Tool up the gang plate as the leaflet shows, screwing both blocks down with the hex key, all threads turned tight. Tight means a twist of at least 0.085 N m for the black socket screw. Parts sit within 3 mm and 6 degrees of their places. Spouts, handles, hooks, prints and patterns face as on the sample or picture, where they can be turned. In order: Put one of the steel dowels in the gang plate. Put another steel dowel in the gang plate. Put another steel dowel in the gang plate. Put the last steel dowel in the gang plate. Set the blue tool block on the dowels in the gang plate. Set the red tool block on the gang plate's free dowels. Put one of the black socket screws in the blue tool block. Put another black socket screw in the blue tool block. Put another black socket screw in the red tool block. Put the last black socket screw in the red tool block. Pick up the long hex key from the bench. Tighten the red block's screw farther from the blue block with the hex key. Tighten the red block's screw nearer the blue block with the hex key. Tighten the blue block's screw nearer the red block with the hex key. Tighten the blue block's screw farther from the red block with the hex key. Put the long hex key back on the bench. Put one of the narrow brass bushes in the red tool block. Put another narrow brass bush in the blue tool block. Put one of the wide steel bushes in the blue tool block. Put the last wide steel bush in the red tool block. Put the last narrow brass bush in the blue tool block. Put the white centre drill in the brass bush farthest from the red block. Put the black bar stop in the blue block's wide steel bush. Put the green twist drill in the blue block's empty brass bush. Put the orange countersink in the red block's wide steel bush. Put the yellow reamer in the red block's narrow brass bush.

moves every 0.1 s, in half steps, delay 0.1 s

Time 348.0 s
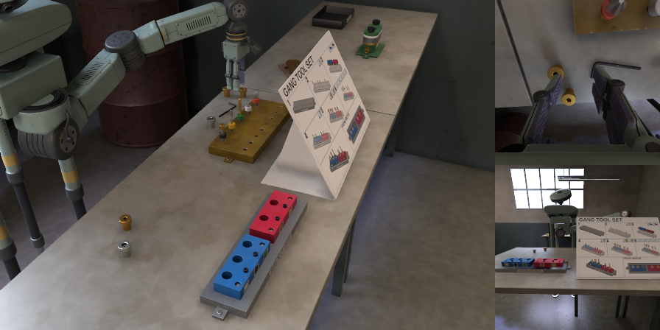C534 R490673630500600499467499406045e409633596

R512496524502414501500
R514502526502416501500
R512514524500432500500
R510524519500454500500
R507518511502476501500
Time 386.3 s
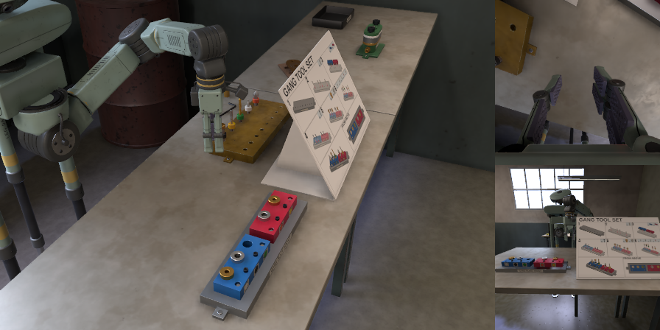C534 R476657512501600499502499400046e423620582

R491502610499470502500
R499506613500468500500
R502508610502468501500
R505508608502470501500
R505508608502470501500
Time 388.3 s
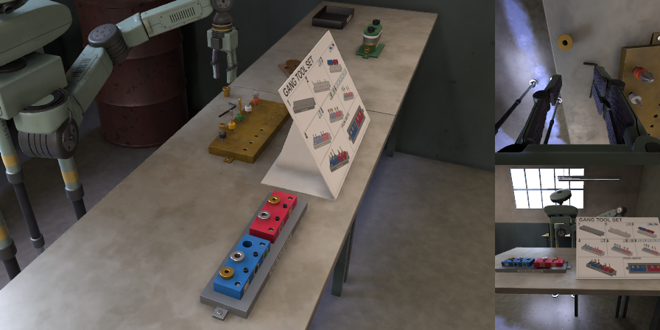C534 R478667631500600499589500454046e399631599

R505554538502492501500
R503534514
R503512503
hold
hold
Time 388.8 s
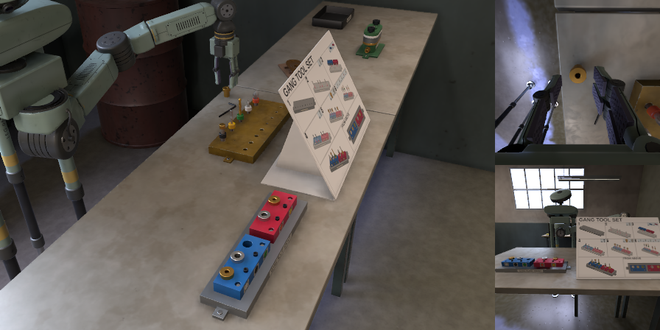C534 R479676639499600500591500458046e400635600

R504512501
R503524503
R503528503
R502520501
R501510498
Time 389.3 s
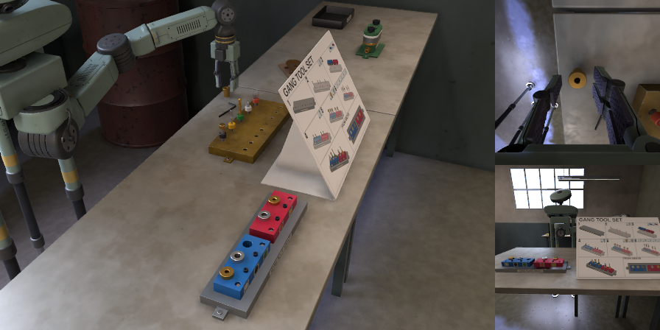C534 R479680639499600500591501458046e400636600

hold
hold
R500500500501500498460
R500500500501500498460
R500500500500500500460
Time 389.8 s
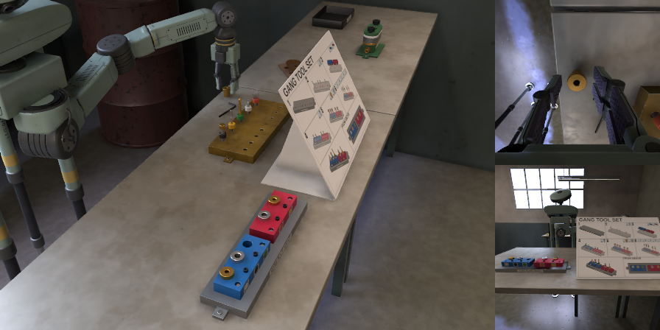C534 R480681639500600500591500458045e400637600

R500500500500500500461
hold
hold
hold
hold
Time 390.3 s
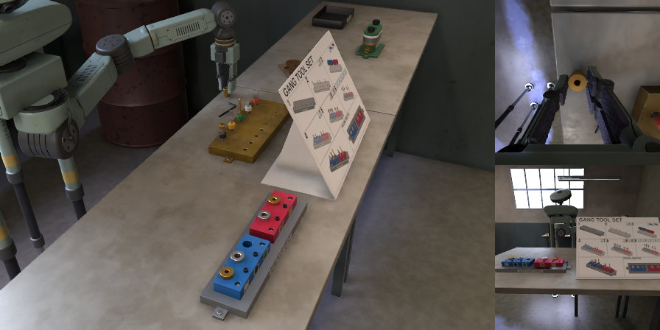C534 R479681639500600500591500458026e399637601

hold
hold
R497482486500502500500
R494464466500504500500
R486460433500510500500
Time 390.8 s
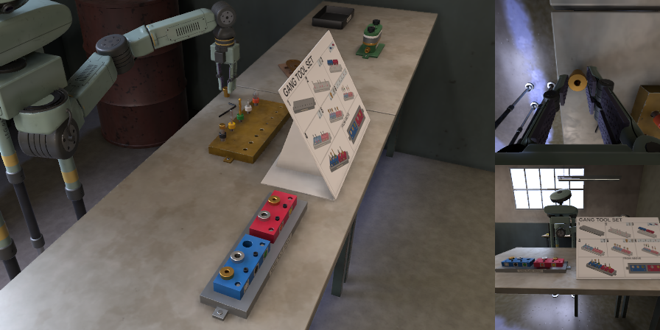C534 R479680638500600500591500458026e399636601

R480470405499516502500
R476480393497520501500
R476486387497522501500e457498507
R476490387497522501500
R478492387497522501500
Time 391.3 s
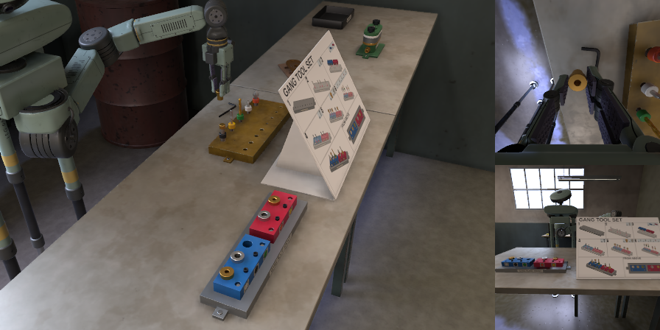C534 R474673614500600501584500445026e386632602

R477492385497524501500
R476492387497526501500
R478494387497528501500
R481492384497528501500
R486492384497528501500
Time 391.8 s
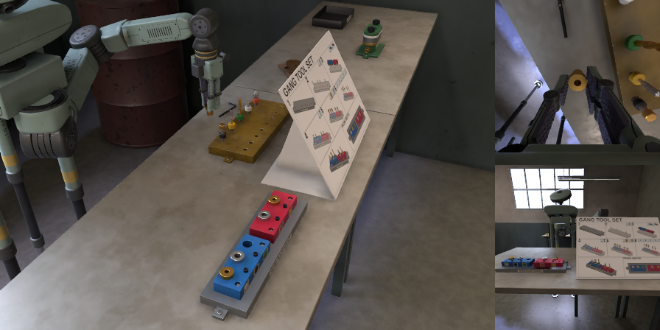C534 R468671585500600501569500428026e381631602

R491492386498530499500
R498492386498530499500
R505492384497530501500
R512492383499530502500
R517492385500530500500
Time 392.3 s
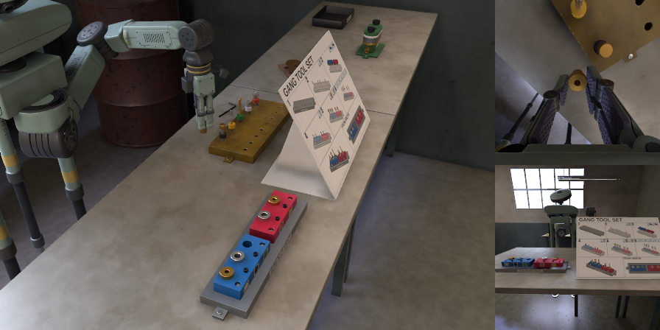C534 R465669554500600500548500412026e390627600

R525492388498532499500
R528492389498532499500
R533492388498530499500
R532492390498530499500
R533492388498530499500e591494440
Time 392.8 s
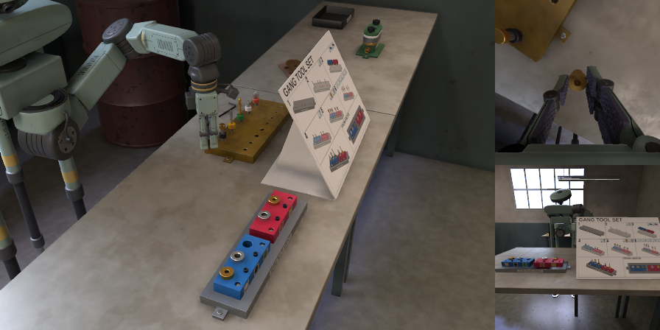C534 R472667524500600500521500402026e412622590

R534492391500528500500e586496434
R534492391500528500500
R534492391499528497500
R531492392499526497500
R532492390498526499500
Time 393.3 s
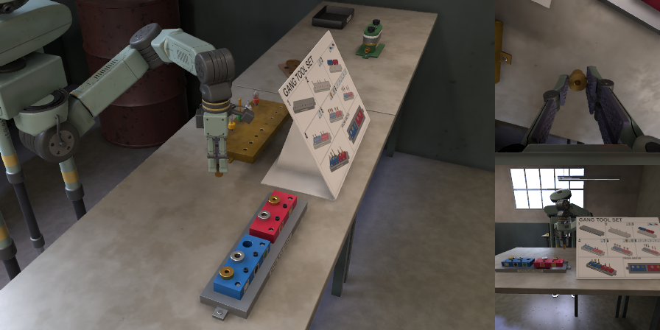C534 R481665492500600500492500400026e438620566

R534492391498526499500
R535492389499524497500
R533492393499522497500
R533494393499522497500
R534500391498520499500
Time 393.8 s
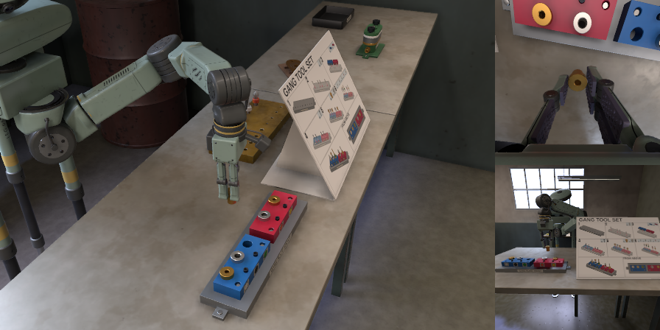C534 R489663466500600500472500404026e450619545

R533508395498518499500
R526522418499512497500
R518532447501508498500
R511522476
R505508493
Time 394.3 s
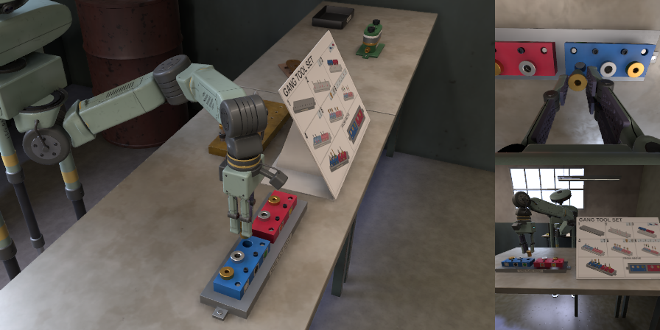C534 R496667442500600500459500409026e456623521

hold
hold
hold
R502504501
R504506501
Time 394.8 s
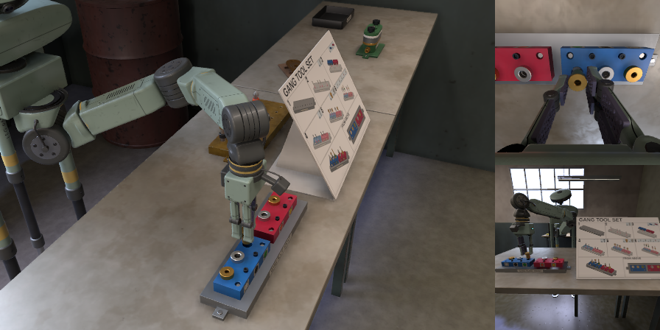C534 R496668441500600500458500409026e457624520

R502508501
R500508500
R500508500
R500508500
R500506500
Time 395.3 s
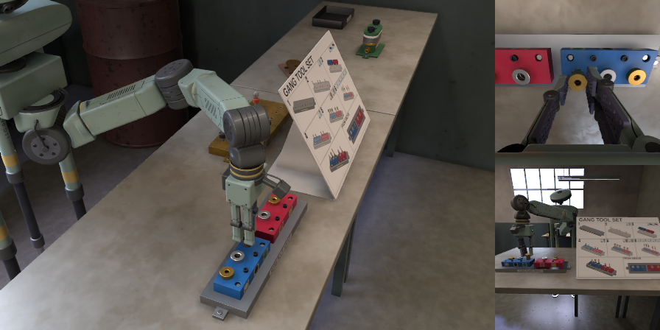C534 R497670441500600500458500409026e457625520

hold
hold
R500510500
R500520500
R500526500
R500528500
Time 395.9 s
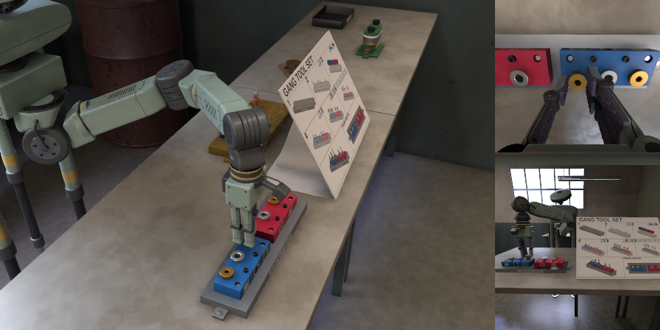C534 R497672441500600500458500409026e457625521

R500526500
R500522500
hold
hold
R502508501
R502502501500500500510
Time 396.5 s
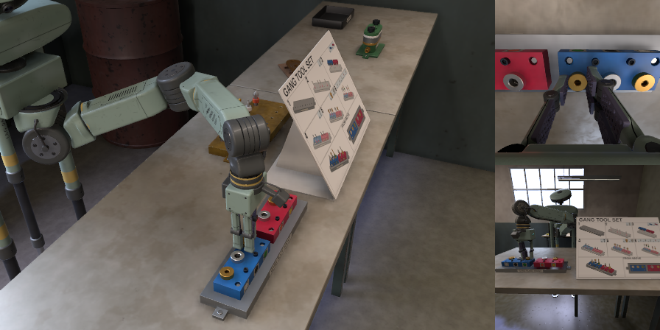C534 R497675441500600500458500409026e458627521

R502500501500500500509
hold
hold
hold
hold
R499482504
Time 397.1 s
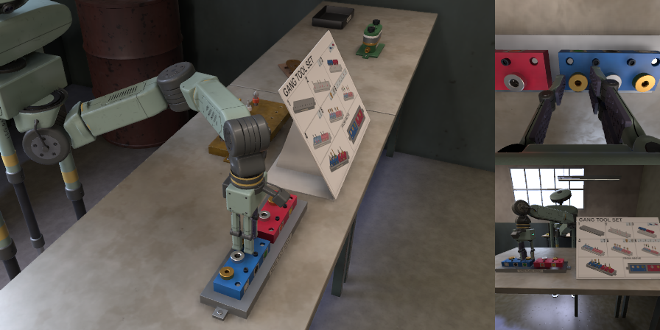C534 R497675441500600500458500409035e458627521

R496462511500498500500
R488452543500490500500
R482456577500482500500
R478464600500478500500
R474472605499476502500
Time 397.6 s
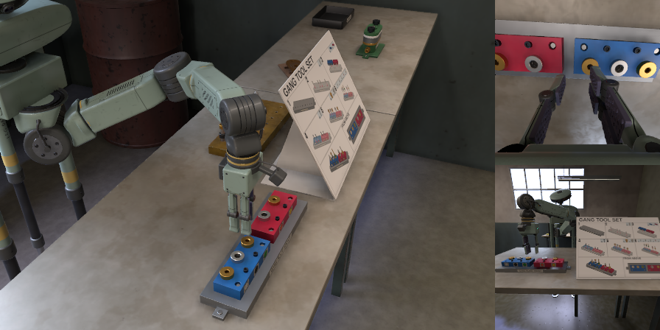C534 R495666450500600500465500406035e455622529

R472478609499472502500
R472480611502470501500
R472482611502468501500
R473482612501466503500e445494591
R473482614499464502500
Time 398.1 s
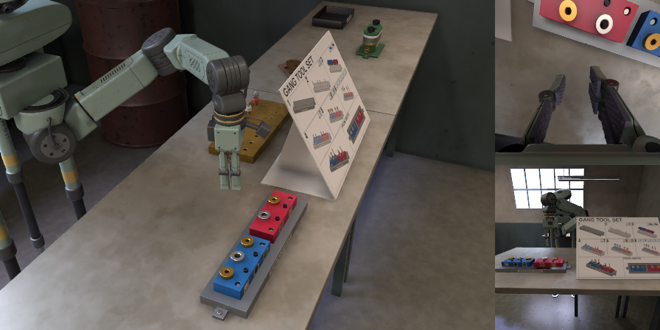C534 R488660478501600500489500401035e444616555

R475484612501464503500
R477484613501462503500
R482486611501462503500e446524570
R488488617502462501500e450532567
R497492618502462501500
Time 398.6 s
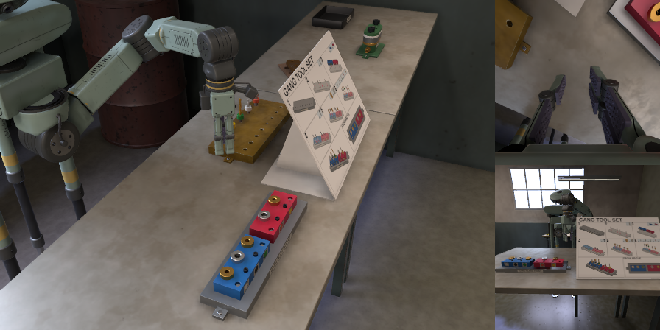C534 R481655511500600499526499403035e425619580

R504492615500462500500
R509494614500462500500
R517496615501462503500
R522498613501462503500
R527500612502464501500
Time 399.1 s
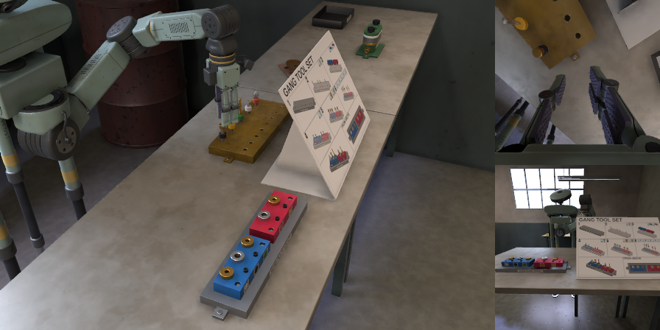C534 R483654538500600499555499416035e413620589

R527502612503466499500
R529502611503466499500
R528504609500468500500
R530506609500470500500
R530510609503472499500e503500497
